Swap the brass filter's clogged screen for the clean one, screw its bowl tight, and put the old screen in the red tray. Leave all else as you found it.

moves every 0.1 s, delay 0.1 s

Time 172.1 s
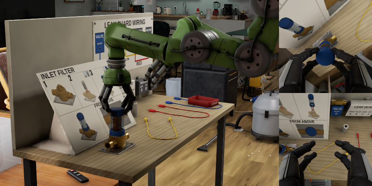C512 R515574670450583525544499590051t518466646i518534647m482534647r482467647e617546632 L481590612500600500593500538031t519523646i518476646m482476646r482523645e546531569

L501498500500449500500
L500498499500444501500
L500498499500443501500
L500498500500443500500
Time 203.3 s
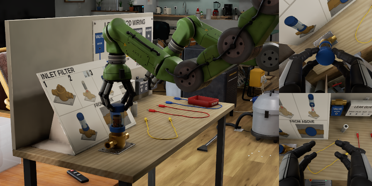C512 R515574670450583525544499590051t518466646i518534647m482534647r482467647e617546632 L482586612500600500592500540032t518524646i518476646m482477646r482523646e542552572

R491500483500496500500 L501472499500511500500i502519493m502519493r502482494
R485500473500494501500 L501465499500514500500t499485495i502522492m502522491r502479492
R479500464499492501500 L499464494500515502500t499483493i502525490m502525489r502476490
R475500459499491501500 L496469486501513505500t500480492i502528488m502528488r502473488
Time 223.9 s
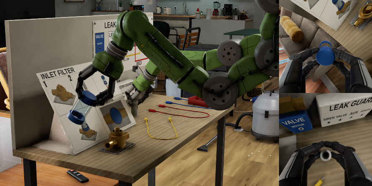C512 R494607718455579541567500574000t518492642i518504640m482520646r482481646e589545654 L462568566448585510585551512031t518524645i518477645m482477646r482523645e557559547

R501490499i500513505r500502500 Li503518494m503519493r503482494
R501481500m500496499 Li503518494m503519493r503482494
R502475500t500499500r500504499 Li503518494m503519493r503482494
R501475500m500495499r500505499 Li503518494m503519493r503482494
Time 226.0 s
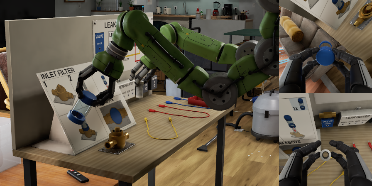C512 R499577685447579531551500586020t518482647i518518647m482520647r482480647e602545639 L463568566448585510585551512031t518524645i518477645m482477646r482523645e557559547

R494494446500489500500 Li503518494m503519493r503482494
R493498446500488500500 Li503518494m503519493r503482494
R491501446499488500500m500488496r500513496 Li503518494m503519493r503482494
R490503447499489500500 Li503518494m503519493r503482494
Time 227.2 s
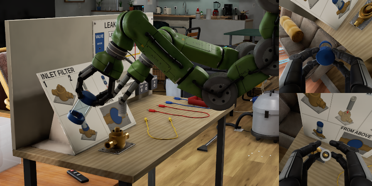C512 R482581622440580506510499600020t518482647i518518647m482520647r482480647e596545624 L462568566448585510585551512031t518524645i518477645m482477646r482523645e557559547

R493509475m500485495r500515495 Li503518494m503519493r503482494
R497509487499498501500 Li503518494m503519493r503482494
R500507495 Li504518494m503519493r503482494
R501504500500499500500m500484495r500516495 Li504518494m503519493r504482494
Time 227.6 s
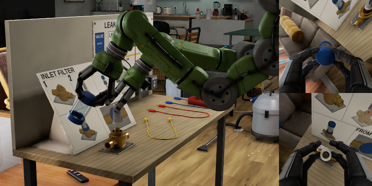C512 R479586612439579502504500600020t518482647i518518647m482520647r482480647e593545620 L462568566448585510585551512031t518524645i518477645m482477646r482523645e557559547

Rm500484494 Li504518494m503519493r504482494
Li504518494m504519493r504482494
Rm500483494r500516494 Li504518494m504519493r504482494
Rr500517494 Li504518494m504519493r504482494
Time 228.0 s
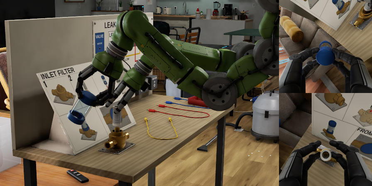C512 R478586612439579502504500600020t518482647i518518647m482520647r482480647e593545620 L462568566448585510585551512031t518524645i518477645m482477646r482523645e557559547

Rm500483494 Li504518494m504519493r504482494
Li504518494m504519493r504482494
Li504518494m504519493r504482494
R502499501m500482493r500518493 Li504518494m504519493r504482494
Li504518494m504519493r504482494
Li504518494m504519493r504482494
Li504518494m504519493r504482494
Rm500481493r500519493 Li504518494m504519493r504482494
R502500500 Li504518494m504519493r504482494
R502501500 Li504518494m504519493r504482494
R502503501 Li504518494m504519493r504482494
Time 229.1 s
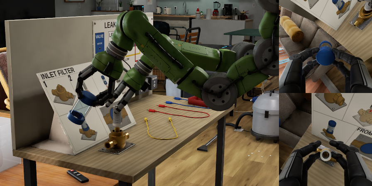C512 R479586612439579502504500600020t518482647i518518647m482520647r482480647e593545620 L462568566448585510585551512031t518524645i518477645m482477646r482523645e557559547

R502506501r500519492 Li504518494m504519493r504482494
R502509501m500480493r500520492 Li504518494m504519493r504482494
R502511500 Li504518494m504519493r504482494
R501512500m500480492 Li504518495m504519493r504482494
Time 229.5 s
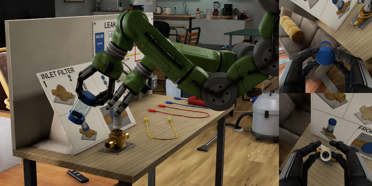C512 R479589612439579502504500600020t518482647i518518647m482520647r482480647e594546620 L462568566448585510585551512031t518524645i518477645m482477646r482523645e557559547

R501512500m500479492 Li504518495m504519493r504482494
R501509500r500520492 Lt499487496i504518494m504519493r504482494
R502506500 Li504518494m504519493r504482494
R502503501 Li504518494m504519493r504482494
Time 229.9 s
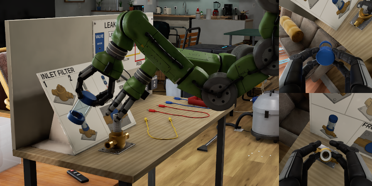C512 R479594612439579502504500600020t518482647i518518647m482520647r482480647e594547620 L462568566448585510585551512032t518524645i518476646m482477646r482523645e557559547

Rm500478492r500521492 Li504518494m504519493r504482494
R502501501 Li504518494m504519493r504482494
Rm500478491 Li504518494m504519493r504482494
Rr500521491 Li504518494m504519493r504482494
Rt500494500i500506500m500484492r500516492 Li504518494m504519493r504482494
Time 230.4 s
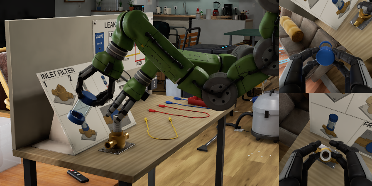C512 R479595612439579502504500600020t518482647i518518647m482520647r482480647e594547620 L462568566448585510585551512032t518524645i518476646m482477646r482523645e557559547

Rt500489500i500511500m500490494r500509494 Li504518494m504519493r504482494
Rt500487500i500514500m500496495r500504495 Li504518494m504519493r504482494
Rt500491500i500510500m500499497r500502497 Li504518494m504519493r504482494
Rm500501499r500500498 Li504518494m504519493r504482494
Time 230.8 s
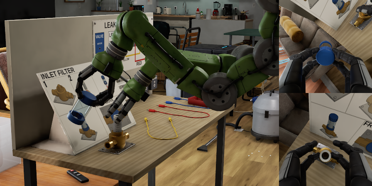C512 R479595612439579502504500600044t518470647i518530647m482520644r482479644e594547620 L462568566448585510585551512032t518524645i518476646m482477646r482523645e557559547

Rm500503500r500498500 Li504518494m504519493r504482494
Rm500505501r500496501 Li504518494m504519493r504482494
Rm500508502r500495501 Li504518494m504519493r504482494
Rm500509503r500492503 Li504518494m504519493r504482494
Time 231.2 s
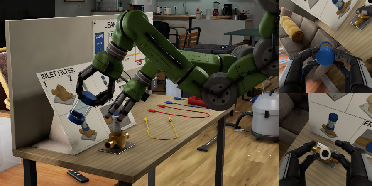C512 R479595612439579502504500600050t518467647i518533647m482525644r482475644e594547620 L462568566448585510585551512032t518524645i518476646m482477646r482523645e557559547

Rm500507502r500492502 Li504518494m504519493r504482494
Li504518494m504519493r504482494
R501498500 Li504518494m504519493r504482494
Li504518494m504519493r504482494
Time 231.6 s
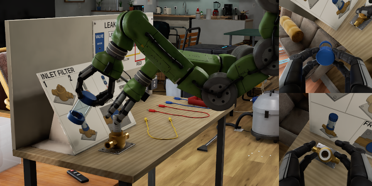C512 R479595612439579502504500600050t518467647i518533647m482532646r482468646e594547620 L462568566448585510585551512032t518524645i518476646m482477646r482523645e557559547

R502498500 Li504518494m504519493r504482494
Li504518493m504519493r504482494
Li504518493m504519493r504482494
R501496501 Li504518494m504519493r504482494
R501490501 Li504518494m504519493r504482494
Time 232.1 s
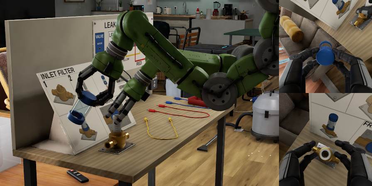C512 R479595612439579502504500600050t518467647i518533647m482532646r482467646e594547620 L462568566448585510585551512032t518524646i518477646m482477646r482523645e557559547

R503483503 L503499504500500499500i504518494m504519493r504482494
R506477506500501500500 L505498511500500496500i504518494m504519493r504482494
R510474515500503500500 L510498523499500492500i504518494m504519493r504482494
R516477525499506499500 L514499535497499487500i504518494m504519493r504482494
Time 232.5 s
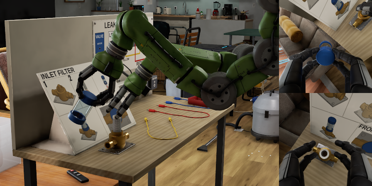C512 R480589613439579503504500600050t518467647i518533647m482532646r482467646e595546621 L463568568450586511587549512032t518524646i518477646m482477646r482523645e556559547

R522484535499507498500 L518498545497498483500t499485495i504519493m504520492r504480493
R526489543499509498500 L519498550497498482500t499483494i504523492m504524491r504477492
R528492546500510498500 L520498551497499481500t499481493i504526490m504527489r504474490
R529493546500510498500 L520498550497499481500t499480492i504527489m504528488r504473489
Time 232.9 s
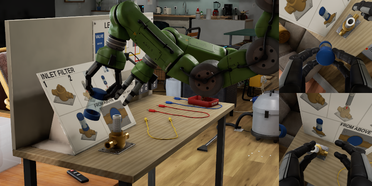C512 R488581627441580507514501599050t518467647i518533647m482532646r482467646e601546625 L470568585470595506595529512031t518524645i518477646m482477646r482523645e549550556

R529493546500510498500 L519498548497498482500i504527489m504528488r504473489
R529493545500510498500 L518500544498498485500i504527489m504528488r504473489
R529492545501510498500 L516504536499497490500i504527489m504528488r504473489
R529492546501510499500e515496508 L512511525500494495500i504527489m504528488r504473489
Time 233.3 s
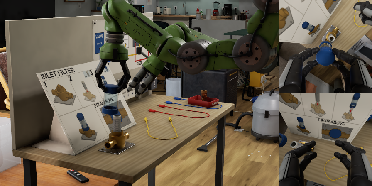C512 R500578646444582515528502596050t518467647i518533647m482532646r482467646e609547629 L478568605495600500599505514031t518524645i518477645m482477645r482523645e542537568

R528493544500510499500e509497505 L507519513500490498500i504527489m504528488r504473489e500508506
R526494541500510499500e511497506 L504526505501486500500i504527489m504528488r504473489
R521494533501508499500e507498505 L502529501501486500500i504527489m504528488r504473489e501516499
R515496522501505499500 L501526499501489500500i504527489m504528488r504473489
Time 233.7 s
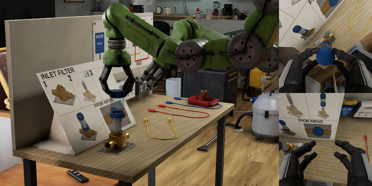C512 R511575664447582522540501591050t518467647i518533647m482532646r482467646e616547632 L482576612500600499596500527031t518524645i518477645m482477645r482523645e542539572

R508497512501503500500 L500518499501493501500i504527489m504528488r504473489
R504500505 L501512499t499483494i504524491m504524490r504477491
L501505499t499487496i504518494m504519493r504483494
Re498499501 L502501499i504518494m504519493r504483494e498507501
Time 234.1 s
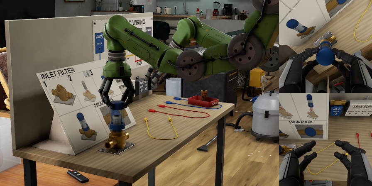C512 R515575671449582525545500589050t518467647i518533647m482532646r482467646e617547632 L481585612500600500593500538031t518524645i518477646m482477645r482523645e543545571

Li504518494m504519493r504482494
Li504518494m504519493r504482494
Li504518494m504519493r504482494
Li504518494m504519493r504482494
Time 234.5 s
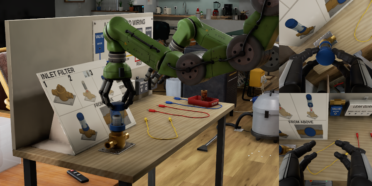C512 R515575671449582526545500589050t518467647i518533647m482532646r482467646e617546632 L482585612500600500593500538032t518524646i518477646m482477646r482523645e543547571

Li504518494m504519493r504482494
R500500499 L501499498i504518494m504519493r504482494
R500500498 Li504518494m504519493r504482494
Li504518494m504519493r504482494
Li504518494m504519493r504482494
Li504518494m504519493r504482494
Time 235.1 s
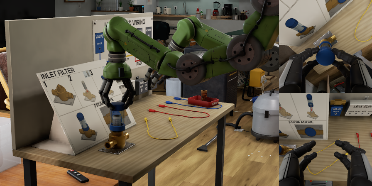C512 R515575670449582526545500589050t518467647i518533647m482532646r482467646e617547632 L482585612500600500593500538032t518524646i518477646m482477646r482523645e543547571

Li504518494m504519493r504482494
L501500500i504518494m504519493r504482494
L500502499i504518494m504519493r504482494
L500504499i504518494m504519493r504482494
L501505499i504518494m504519493r504482494
L501505500i504518494m504519493r504482494
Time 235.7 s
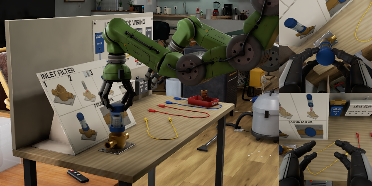C512 R515575670449582526545500589050t518467647i518533647m482532646r482467646e617547632 L481587612500600500593500538032t518524646i518477646m482477646r482523645e543547571

L501503500i504518494m504519493r504482494
L501501499i504518494m504519493r504482494
Lt500484494i503521492m503522491r503479492
Lt500485495i503520493m503520493r503480494
Lt500483494i503523492m503523491r503477492
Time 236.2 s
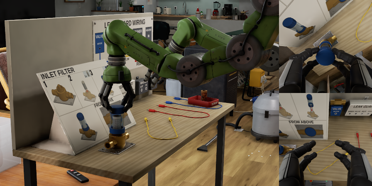C512 R515575670449582526545500589050t518467647i518533647m482532646r482467646e617547632 L481588612500600500593500538031t518524646i518477646m482477645r482523645e543548571

L501501499499502500500t499480492i503527489m503528488r503473489
L501501500499516500500i503527489m503528488r503473489
R501499500 L501501500500532500500t499480492i503527489m503527488r503473489
L501501499500546500500i503527489m503527488r503473489
L501501499500554500500i503527488m503528488r503473489
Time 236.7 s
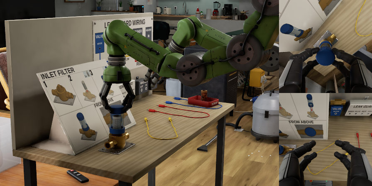C512 R515575670449582526545500589050t518467647i518533647m482532646r482467646e617547632 L481588612500600500599500516031t518524645i518477645m482477645r482523645e543547571

L501501500500557500500i503527488m503527488r503473489
L502501500500557500500i503527489m503527488r503473489
L502501500500558500500i503527489m503527488r503473489
L502501500500558500500i503527489m503527488r503473489
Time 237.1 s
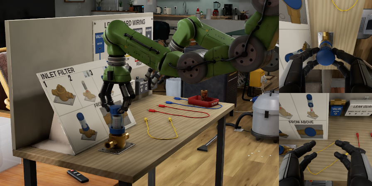C512 R515575670449582526545500589050t518467647i518533647m482532646r482467646e617547632 L481588612500600500575501433031t518524645i518477645m482477645r482523645e544545570

L502501500500558500500i503527489m503527488r503473489
L502501500500557500500i503527489m503527488r503473489
L502501500500557500500i503527489m503527489r503473489
L502501499500558500500i503527489m503527488r503473489
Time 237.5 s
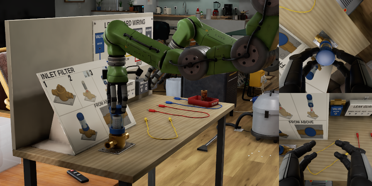C512 R515575670449582526545500589050t518467647i518533647m482532646r482467646e617547632 L481588612500600500502500400031t518524645i518477645m482477645r482523645e544542570

L502501499500558500500i503527489m503527488r503473489
L502501499500558500500i503527489m503527488r503473489
L502501499500557500500i503527489m503527488r503473489
L502501499500557500500i503527489m503527488r503473489
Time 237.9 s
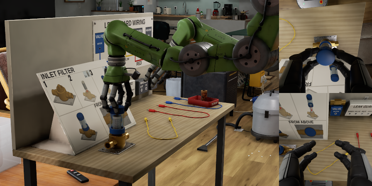C512 R515575671449582526545500589050t518467647i518533647m482532646r482467646e617547632 L481588612500600500434500425031t518524645i518477645m482477645r482523645e545539570

L502501499500557500500i503527489m503527488r503473489
L502501499500557500500i503527489m503527489r503473489
L502501499500557500500i503527489m503527489r503473489
L502501499500558500500i503527489m503527489r503473489
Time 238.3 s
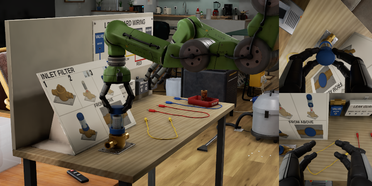C512 R515575671449582526545500589050t518467647i518533647m482532646r482467646e617547632 L481588612500600500400500497031t518524645i518477645m482477645r482523645e545536569

L502501498500557500500i503527489m503527489r503473489
L502501498500557500500i503527489m503527489r503473489
L502501499500557500500i503527489m503527489r503473489
Re499501500 L501501499500557500500i503527489m503527489r503473489e499487501
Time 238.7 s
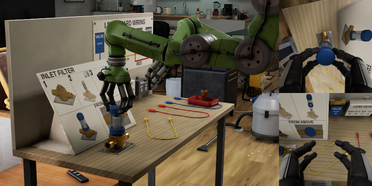C512 R515575671449582526545500589050t518467647i518533647m482532646r482467646e617547632 L481588612500600500430500572031t518524645i518477645m482477645r482523645e546533569

L501501499500557500500i503527489m503527489r503473489e499492501
L501501499500557500500i503527489m503527489r503473489
Re499500501 L501501499500558500500i503527489m503527489r503473489e499502501
L501501499500557500500i503527489m503527489r503473489
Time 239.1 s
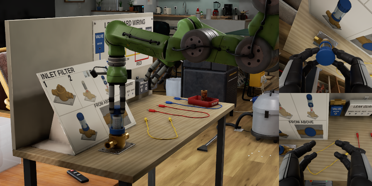C512 R515575671449582526545500589050t518467647i518533647m482532646r482467646e617547632 L481589612500600500516500599031t518524645i518477645m482477645r482523645e546529569

Re499499500 L501501499500557500500i503527489m503527489r503473489e499501501
L501501499500556500500i503527489m503527489r503473489
L501501499500551500500i503527489m503527489r503473489
L501501499500542500500i503527489m503527489r503473489
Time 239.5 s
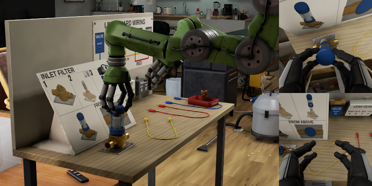C512 R515575671449582526545500589050t518467647i518533647m482532646r482467646e617547632 L481589612500600500577500564031t518524645i518477645m482477645r482523645e546529569

L501501499500524500500i503527489m503527489r503473489
L501501499500509500500i503527489m503527489r503473489
Li503527489m503527489r503473489
Li503527489m503527489r503473489
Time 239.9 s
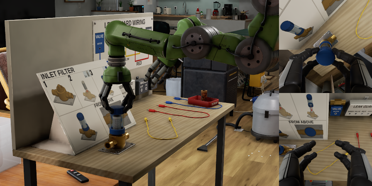C512 R515575671449582526545500589050t518467647i518533647m482532646r482467646e617547632 L481589612500600500596500529031t518524645i518477645m482477645r482523645e546527569

L501499499500500500500i503527489m503527489r503473489
Li503527489m503527489r503473489
Li503527489m503527489r503473489
Li503527489m503527489r503473489
Li503527489m503527489r503473489
Li503527489m503527489r503473489
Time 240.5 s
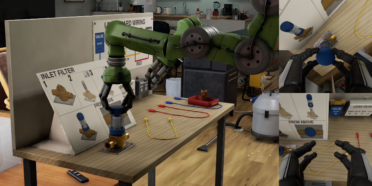C512 R515575671449582526545500589050t518467647i518533647m482532646r482467646e617547632 L481589612500600500596500529031t518524645i518477645m482477645r482523645e546527569

Li503527489m503527489r503473489
Li503527489m503527489r503473489
Lt499481493i503526490m503526490r503474490
Lt500491497i502513496m502513496r502487496
L501501499500498500500t500501500i500501500m500501500r500500501
Re499499501 Li500499500m500499500r500501500e498506501
L502501499500498500500t500501500i500499500m500499500r500501500
Lt500501500i500498500m500498500r500501500
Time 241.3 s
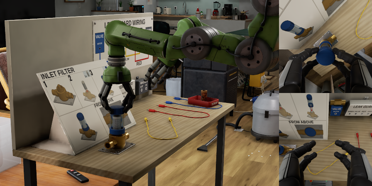C512 R515575670449582526545500589050t518467647i518533647m482532646r482467646e617546632 L481589612500600500595500530035t518526646i518475646m482475646r482525646e546528569

L502501500500498500500t500503500i500497500m500497500r500503500
L501501499500489500500t500504500i500497500m500497500r500504500
L501500499500474500500t500502500i500497500m500497500
L501499499500459500500m500499500r500501500
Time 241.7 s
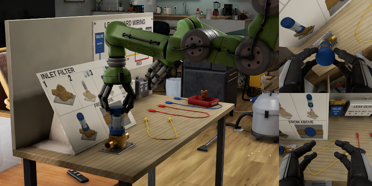C512 R515575671449582526545500589050t518467647i518533647m482532646r482467646e617546632 L481589612500600500591500541041t518529646i518472646m482472646r482528646e546529569

L501499500500449500500t500501500i500498500m500498500r500502500
L501499500500444500500t500501501
L501499500500443500500t500502501i500498501m500498501r500502501
L501499500500443500500
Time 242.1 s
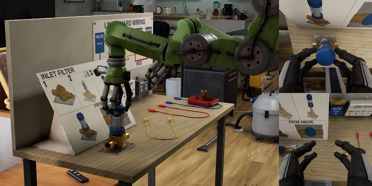C512 R515575670449582526545500589050t518467647i518533647m482532646r482467646e617546632 L481589612500600500539500592045t519530646i518470646m482470646r482530646e546533569

L501499499500443500500
L502499499500443500500m500499500r500501500
L501499499499443500500
L501499500499443500500
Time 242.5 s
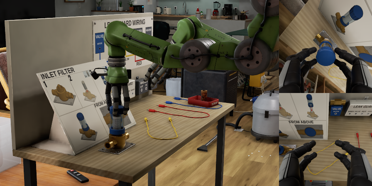C512 R515575670449582526545500589050t518467647i518533647m482532646r482467646e617546632 L482589612500600500450500586047t519531647i518468647m482469647r482531647e545538569

L501499500500443500500
L501499500500443500500
L501499499500443500500
L501499499500442500500
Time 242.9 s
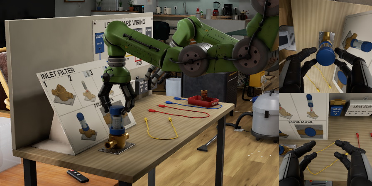C512 R515575671449582526545500589050t518467647i518533647m482532646r482467646e617546632 L481589612500600500405500532047t519531647i518468647m482468647r482532647e545540570

L501499499500442500500
L501499500500443500500
L501499500500443500500
L501499499500443500500
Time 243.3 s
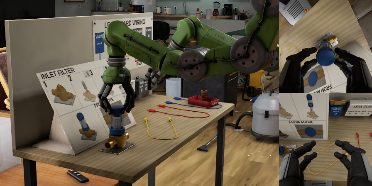C512 R515575670449582526545500589050t518467647i518533647m482532646r482467646e617546632 L482589612500600500419500442047t519531647i518468647m482468647r482532647e544545570

L501499499500443500500e498503501
L501499499500443500500
L501499500500443500500
L501499500500443500500
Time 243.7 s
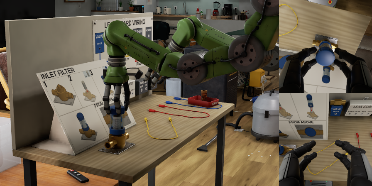C512 R515575670449582526545500589050t518467647i518533647m482532646r482467646e617546632 L481589612500600500488500401047t519531647i518468647m482468647r482532647e544547570

L501499500500443500500
L502499499500443500500
L501499499500443500500
L501499499500442500500
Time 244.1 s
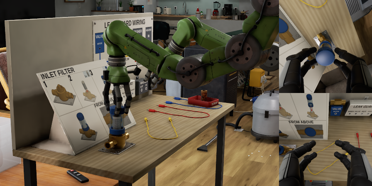C512 R515575671449582526545500589050t518467647i518533647m482532646r482467646e617546632 L481589612500600500556500417047t519531647i518468647m482468647r482532647e543549571

L501499500500443500500
L502499500500443500500
L501499499500443500500
L501499499500447500500
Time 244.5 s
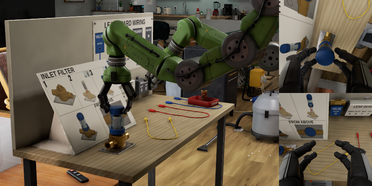C512 R515575671449582526545500589050t518467647i518533647m482532646r482467646e617546632 L482589612500600500599500486047t519531647i518468647m482468647r482532647e542551571

L501499499500454500500
L501498499500469500500
L501499499500486500500
hold
